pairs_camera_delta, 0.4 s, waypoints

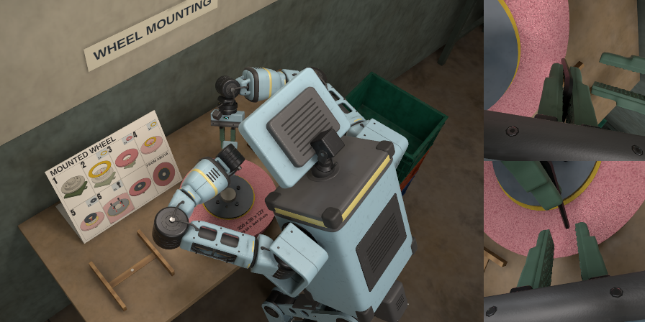R -50 -57 1953, -1 93 37, -98 -8 18, 24. L -51 -10 1929, -7 0 100, 9 -100 0, 6. Base. Camera 1733, 6 -58 -81

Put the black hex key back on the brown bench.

R: position x=-2 y=+37 z=+10 | L: position x=+0 y=+0 z=+0 rotation rx=-0.1 ry=+0.0 rz=-0.1 grip=-6 | base forward=+0 left=+0 turn_left=+0.0
